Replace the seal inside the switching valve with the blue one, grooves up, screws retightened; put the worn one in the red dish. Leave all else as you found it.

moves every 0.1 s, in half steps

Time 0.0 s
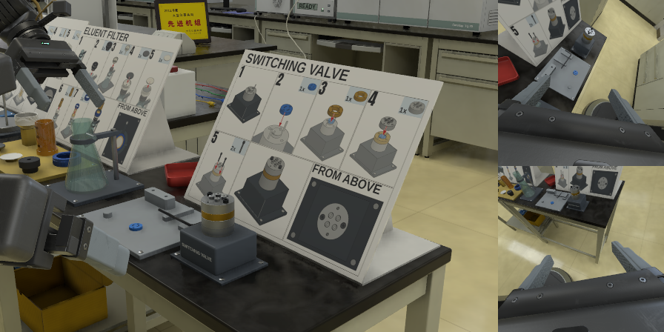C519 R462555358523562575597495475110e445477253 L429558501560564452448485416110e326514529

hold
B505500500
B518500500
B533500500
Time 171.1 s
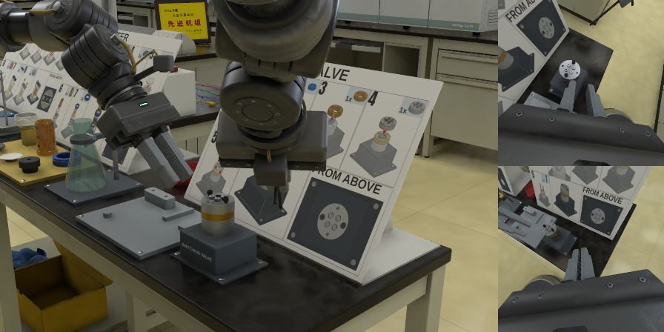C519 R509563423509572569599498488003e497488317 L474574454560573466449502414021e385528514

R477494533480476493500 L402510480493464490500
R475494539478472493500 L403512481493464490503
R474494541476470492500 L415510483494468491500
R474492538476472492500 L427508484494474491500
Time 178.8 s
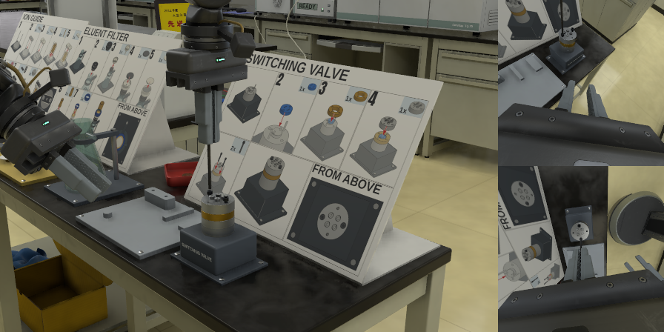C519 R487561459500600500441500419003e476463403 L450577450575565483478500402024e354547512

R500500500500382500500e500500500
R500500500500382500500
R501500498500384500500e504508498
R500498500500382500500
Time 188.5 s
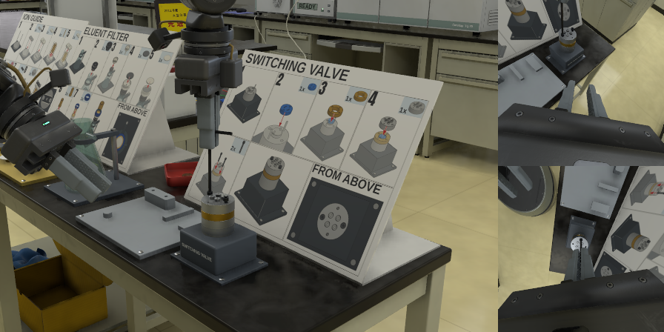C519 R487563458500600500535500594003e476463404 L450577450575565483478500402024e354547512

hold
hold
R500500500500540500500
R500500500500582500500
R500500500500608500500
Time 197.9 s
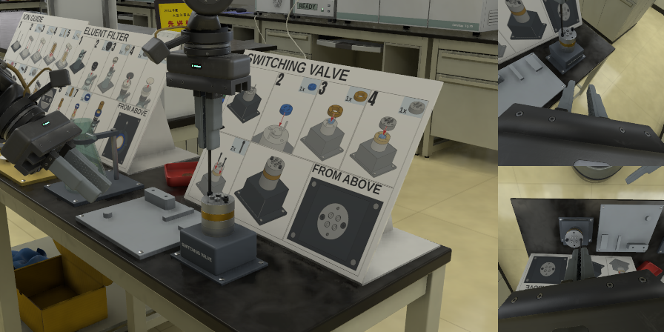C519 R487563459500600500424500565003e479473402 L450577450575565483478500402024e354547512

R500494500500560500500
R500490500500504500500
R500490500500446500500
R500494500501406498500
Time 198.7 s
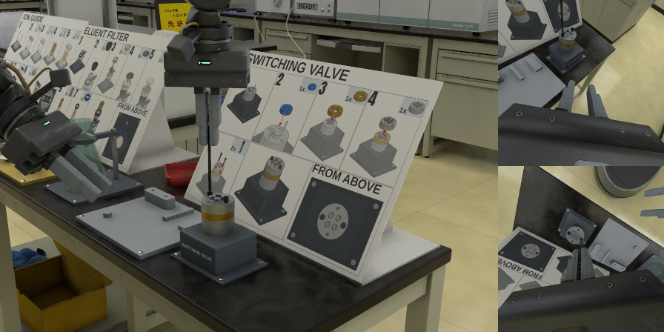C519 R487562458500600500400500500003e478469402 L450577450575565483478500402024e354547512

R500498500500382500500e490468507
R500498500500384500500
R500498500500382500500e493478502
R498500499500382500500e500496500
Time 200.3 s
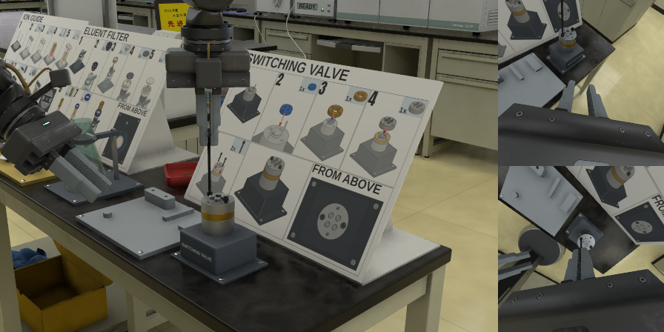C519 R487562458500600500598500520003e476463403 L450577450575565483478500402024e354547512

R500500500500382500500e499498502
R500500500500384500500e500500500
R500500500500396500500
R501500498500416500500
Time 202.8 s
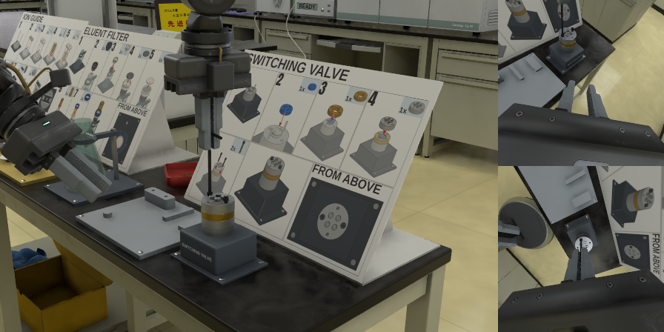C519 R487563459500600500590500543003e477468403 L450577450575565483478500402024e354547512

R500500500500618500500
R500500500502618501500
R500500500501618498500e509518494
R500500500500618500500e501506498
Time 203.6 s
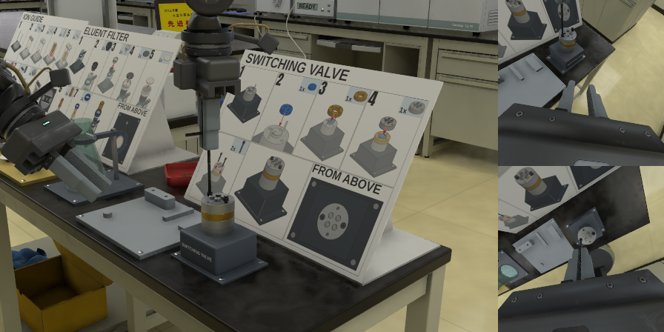C519 R487563458500600500534500406003e479474401 L450577450575565483478500402024e354547512

R500500500500618500500e503496500
R500500500500618500500e498498499
R500500500500620500500e500496500
R500500500498618499500
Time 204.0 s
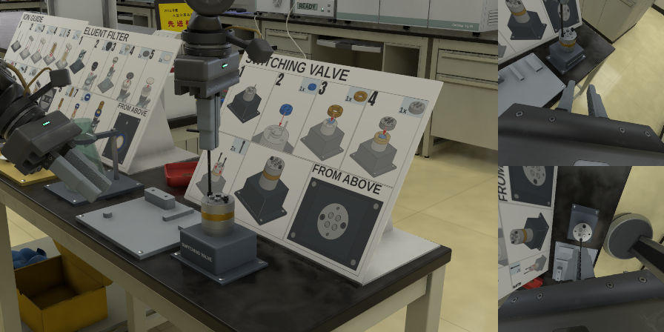C519 R487563458500600500453500412003e479473401 L450577450575565483478500402024e354547512

R500500500498618499500e498504503
R500500500500618500500e500500500
R501500498500620500500e503492500
R500500500500618500500e502496501
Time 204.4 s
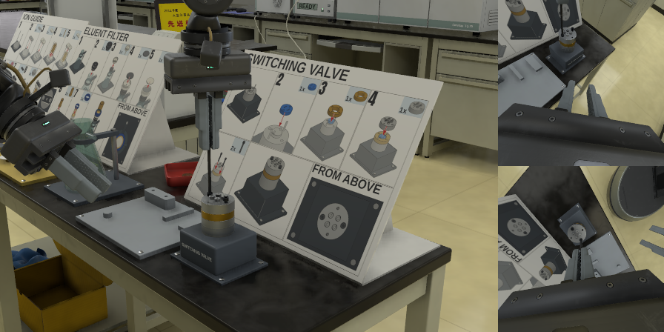C519 R487563459500600500403500476003e479473401 L450577450575565483478500402024e354547512

R500500500500618500500e497502500
R500500500500618500500e500500500
R500500500500610500500
R500500500500572500500
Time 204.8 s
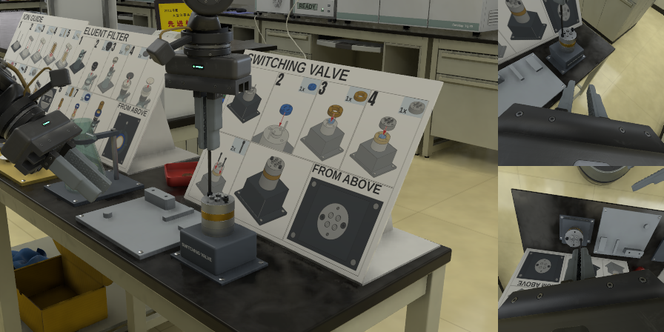C519 R487563459500600500416500554003e479474402 L450577450575565483478500402024e354547512

R500500500500530500500
hold
hold
R500500500500486500500
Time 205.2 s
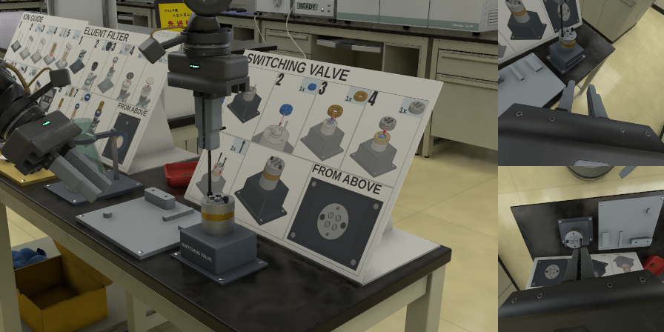C519 R487563459501600500424500564003e479475402 L450577450575565483478500402024e354547512

R500498500500476500500
R500494500500480500500
R501488498500488500500
R504484495500482500500e504478495
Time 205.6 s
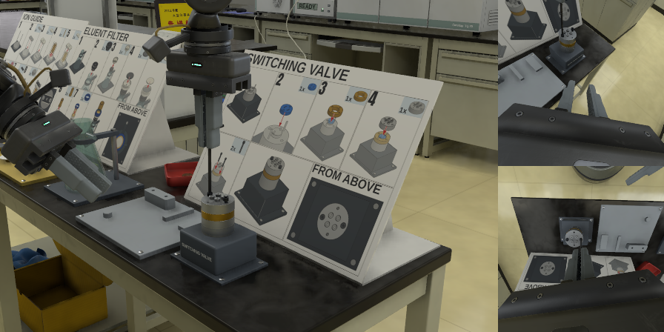C519 R487562459500600500416500554003e479473401 L450577450575565483478500402024e354547512

R507484490500470500500
R513490483500462500500
R520496477500458500500
R522504474500458500500
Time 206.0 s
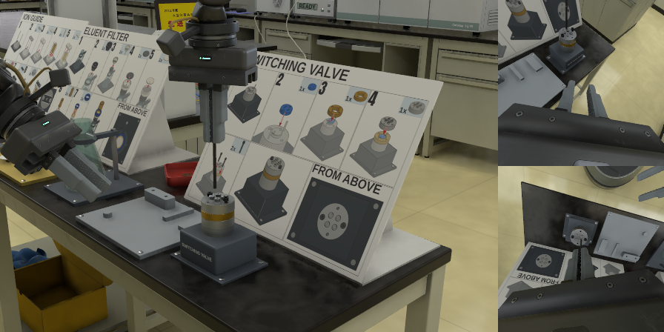C519 R489560455501600500405501532003e481469399 L450577450575565483478500402024e354547512

R520506477500460500500
R516504482500460500500
R507500490500454500500
R502498497500430500500e496478502
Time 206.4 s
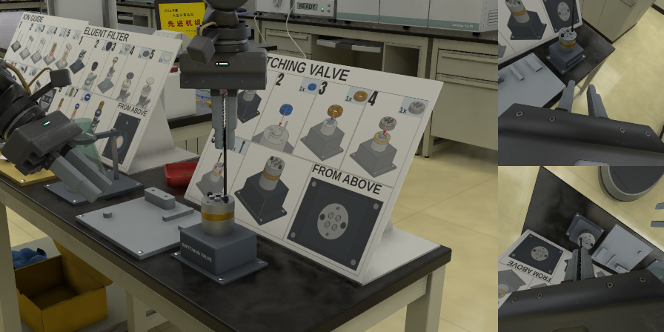C519 R493561452500600500400500502003e483468396 L450577450575565483478500402024e354547512

R501500498500402500500
R500500500500386500500
R498500499500384500500
R500498500500382500500e494486505
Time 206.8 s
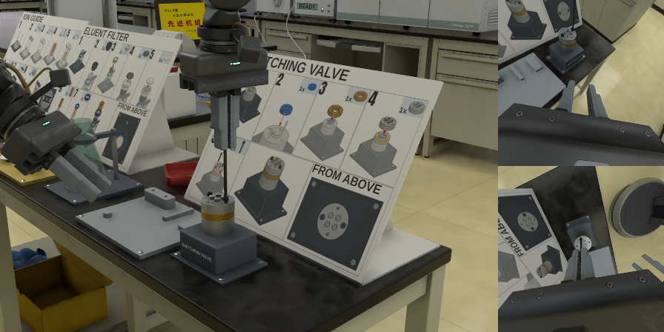C519 R493561452500600500425500434003e481463397 L450577450575565483478500402024e354547512

R500498500500382500500e498492499
R500500500500382500500e500500500
R500500500500382500500e501500498
R500500500500382500500e500500500
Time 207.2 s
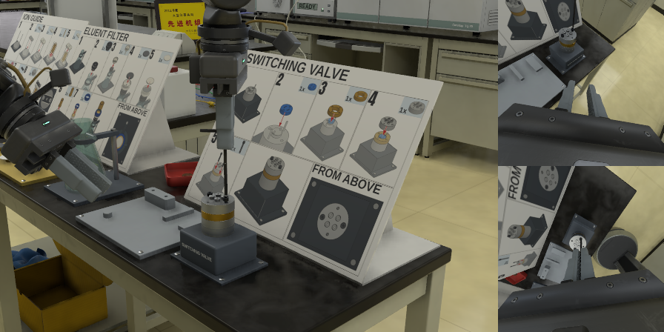C519 R493561452500600500499500400003e481462397 L450577450575565483478500402024e354547512

R500500500500382500500e501502498
R500500500500382500500e501502498
R500500500500384500500e502502497
R500500500500382500500e501502498
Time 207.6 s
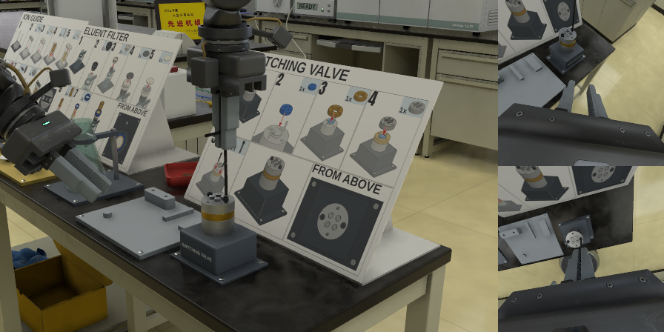C519 R493561452500600500573500432003e481462397 L450577450575565483478500402024e354547512

R500500500500382500500e500500500
R500500500500382500500e499498502
R498498499500382500500e500498500
R498498499500380500500e500500500
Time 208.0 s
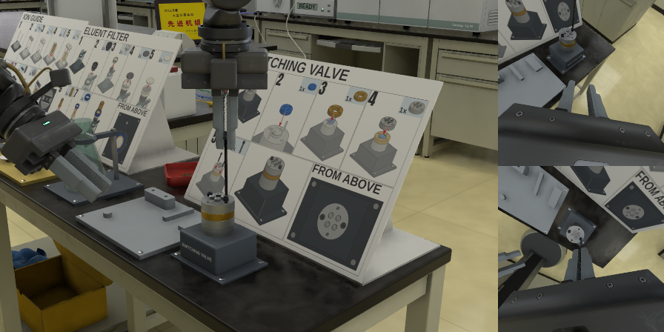C519 R493561452500600500600500508003e481462397 L450577450575565483478500402024e354547512

R500500500500384500500
R500500500500398500500e500500500
R500500500500414500500
R500500500502448501500
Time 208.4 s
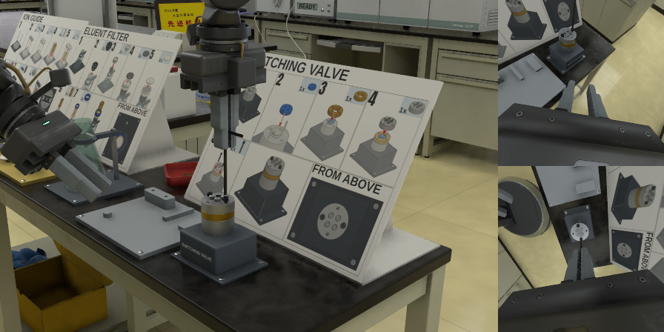C519 R493561452500600500569500572003e481462398 L450577450575565483478500402024e354547512

hold
hold
R500498500500500500500
hold
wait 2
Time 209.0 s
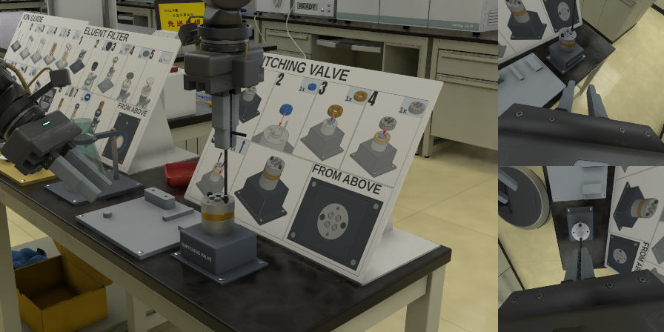C519 R493561452500600500562500579003e481461397 L450577450575565483478500402024e354547512

R500502500
R500504500
R498506499
R498506499
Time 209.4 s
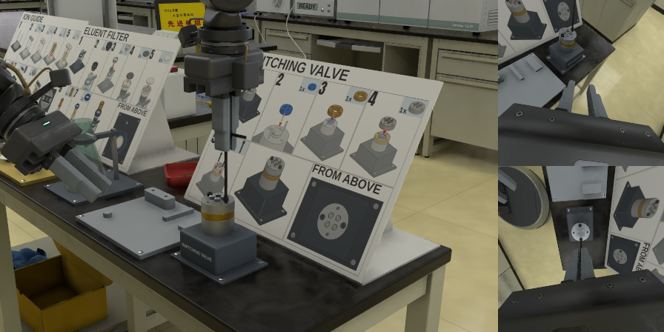C519 R493562452500600500562500579003e481462398 L450577450575565483478500402024e354547512

R498506499
R501506498e503514500
hold
hold
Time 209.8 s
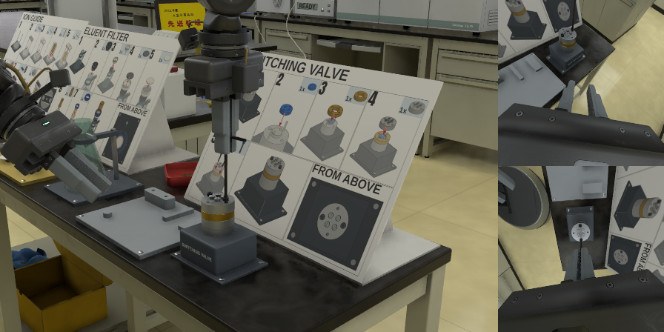C519 R493563452500600500562500579003e481463397 L450577450575565483478500402024e354547512

hold
R500500500500506500500
R500500500500518500500
R500500500500554500500
R500500500500592500500
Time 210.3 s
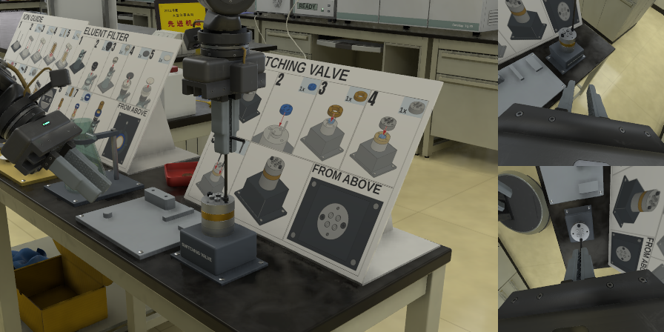C519 R493563452500600500574500567003e482464397 L450577450575565483478500402024e354547512

R500500500500614500500
R500500500500618500500
R500500500500618500500
R500500500500618500500
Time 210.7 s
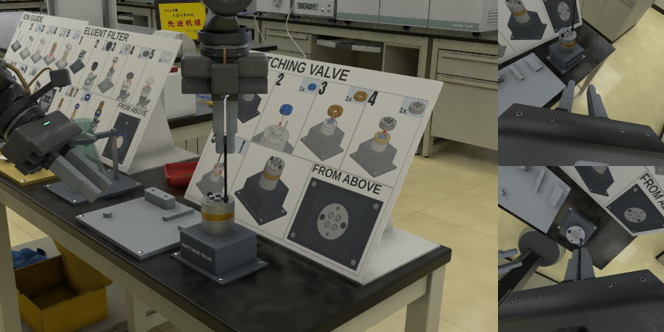C519 R493563452500600500600500492003e483470396 L450577450575565483478500402024e354547512

R500502500500618500500e501514498
R500500500500616500500e500502500
R500500500500616500500e501504498
R500500500500618500500e501500498
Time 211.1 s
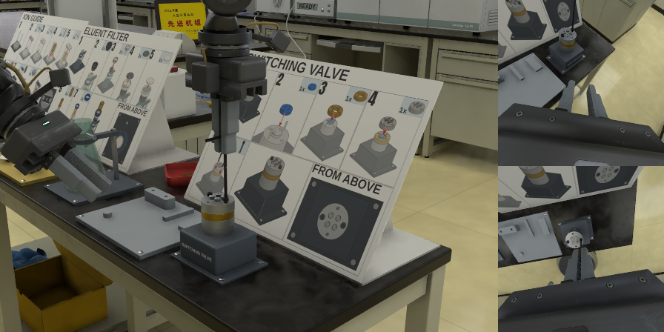C519 R493563452500600500561500421003e484472395 L450577450575565483478500402024e354547512

R500500500500618500500e500496500
R500500500500618500500e501502498
R500500500500618500500e501500498
R500500500500618500500e500496500
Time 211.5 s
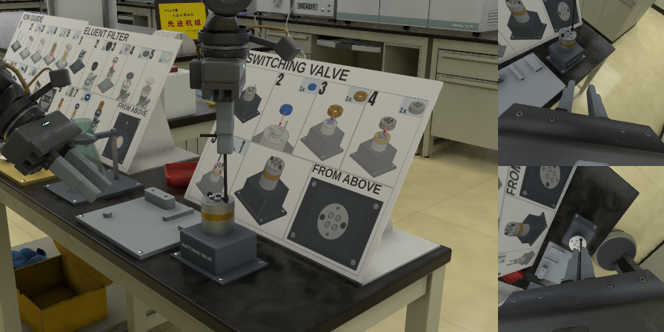C519 R493563452500600501482501402003e484473395 L450577450575565483478500402024e354547512

R500500500500618500500
R500500500500618500500e497500500
R500500500500618500500e499494502
R500500500500616500500e499494502
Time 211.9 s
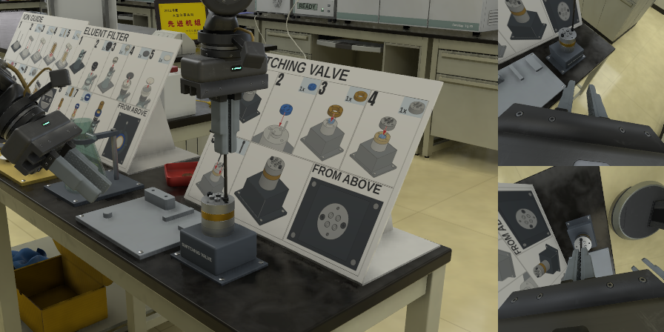C519 R493563452500600501416500446003e484472395 L450577450575565483478500402024e354547512

R500500500500620500500e500500500
R500500500499620502500e498504503
R500500500499618502500e500502503
R500500500500618500500e503500500
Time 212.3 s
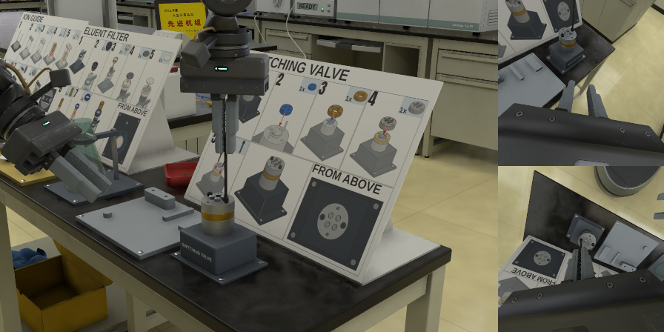C519 R493563452500600500404500527003e484472395 L450577450575565483478500402024e354547512

R500500500500618500500
R500498500500610500500e500502500
R500494500
R500490500500504500500
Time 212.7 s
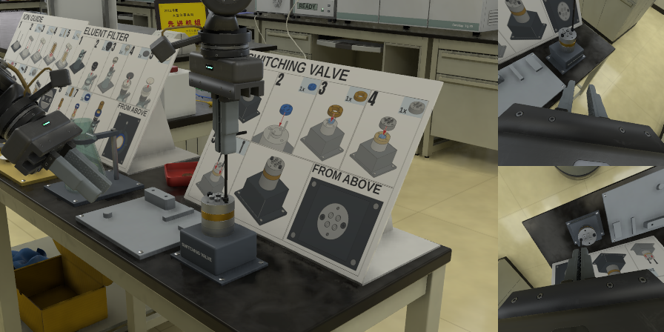C519 R493563452500600500443500582003e484473395 L450577450575565483478500402024e354547512

R500488500501444498500
R500494500501404498500
R500498497500386500500
R498500499500384500500
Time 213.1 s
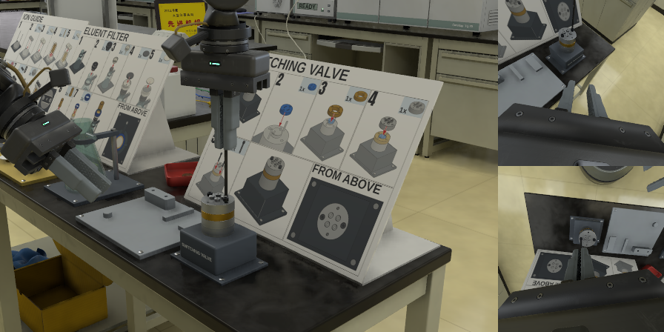C519 R493561452500600500408500540003e483469396 L450577450575565483478500402024e354547512

R500500500500382500500
R500500500500382500500e488468509
R500500500500382500500
R498498499500382500500e492482507
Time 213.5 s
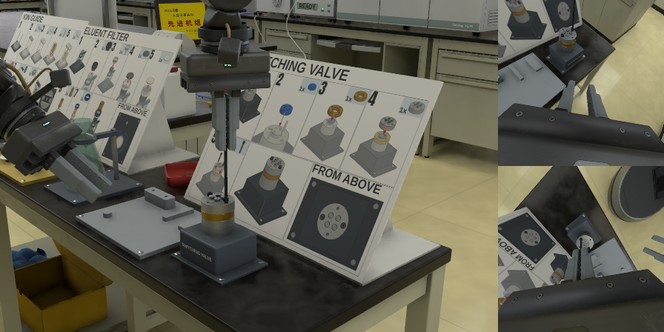C519 R493561452500600500409500459003e481463397 L450577450575565483478500402024e354547512

R500498500500382500500e499496502
R500500500500384500500
R501500498500382500500e501500498
R500498500500382500500e502502497
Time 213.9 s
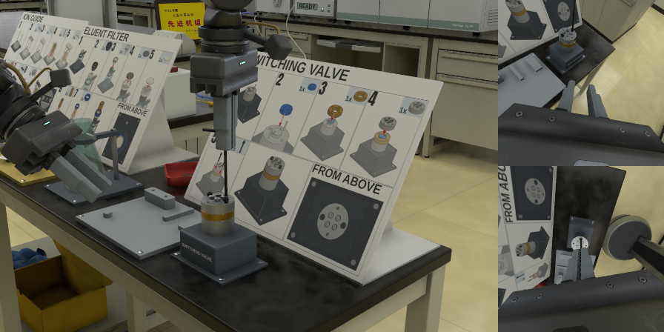C519 R493561452500600500469500405003e481462398 L450577450575565483478500402024e354547512

R500500500500380500500e504504495
R500500500500382500500e501502498
R500500500500382500500
R500500500500382500500e499498502
